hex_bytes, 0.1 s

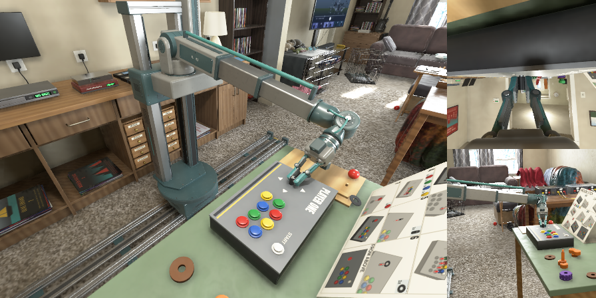R 217 436 479, -70 53 -48, 56 0 -83, 13. Base. Camera 513, 0 57 82, 100 -1 0

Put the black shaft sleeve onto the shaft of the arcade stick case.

7FC8027FE800800800B8C800800800
